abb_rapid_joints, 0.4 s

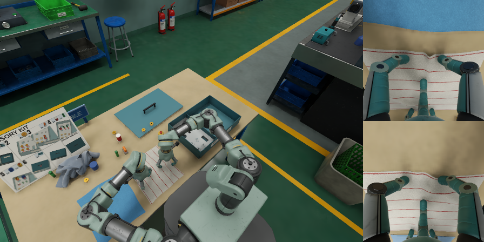R joints 81 27 -92 111 -133 105 81, 437 -84 15, 0 0 -100, -87 49 0, 68, tips 0 -42 146, 37 21 146, -36 20 146. L joints 72 27 -79 110 -146 121 69, 442 91 16, 0 0 -100, 86 50 0, 67, tips 0 42 146, 36 -21 146, -36 -21 146. Torso joints 300. Base. Camera 18 261 1062, 43 -47 -77, -69 -72 5
T_ROB_R: MoveAbsJ [81.2,27.3,-92.0,111.2,-133.1,105.3,80.6], vmax, fine, tool0;
T_ROB_R: g_MoveTo 68.0;
T_ROB_R: Set_thumb [0.0,-42.0,146.3];
T_ROB_R: Set_index [36.9,21.1,146.0];
T_ROB_R: Set_middle [-36.2,20.4,146.4];
T_ROB_L: MoveAbsJ [72.0,27.3,-79.3,110.3,-146.0,120.7,69.5], vmax, fine, tool0;
T_ROB_L: g_MoveTo 67.2;
T_ROB_L: Set_thumb [0.0,41.6,146.5];
T_ROB_L: Set_index [36.3,-20.6,146.3];
T_ROB_L: Set_middle [-36.0,-20.6,146.2];
Set_torso [300.1];
Set_base [0.0,0.0,0.0];

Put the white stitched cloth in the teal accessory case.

T_ROB_R: MoveAbsJ [81.1,26.9,-92.0,111.2,-133.3,105.3,81.0], vmax, fine, tool0;
T_ROB_R: g_MoveTo 54.6;
T_ROB_R: Set_thumb [0.0,-39.4,146.8];
T_ROB_R: Set_index [33.8,19.4,146.2];
T_ROB_R: Set_middle [-33.4,19.5,146.6];
T_ROB_L: MoveAbsJ [72.0,27.0,-79.4,110.1,-146.1,120.7,69.5], vmax, fine, tool0;
T_ROB_L: g_MoveTo 62.1;
T_ROB_L: Set_thumb [0.0,39.6,146.5];
T_ROB_L: Set_index [34.2,-19.8,146.4];
T_ROB_L: Set_middle [-33.0,-19.6,146.2];
Set_base [0.0,0.1,0.0];
